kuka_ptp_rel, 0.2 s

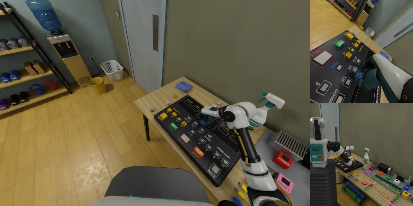R joints 7 34 123 54 -87 -17, 427 -265 107, 0 1 -100, 75 67 1, 12, tips 15 26 124, 15 62 126, 6 45 63, -10 43 56, -22 41 51. Torso joints 399. Base. Camera 76 -1 649, 66 4 -75, 5 -100 0

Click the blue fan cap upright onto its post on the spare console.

PTP_REL {A1 -3.49, A2 -6.53, A3 5.28, A4 -7.19, A5 -3.34, A6 0.73}
GRIP(0.0)
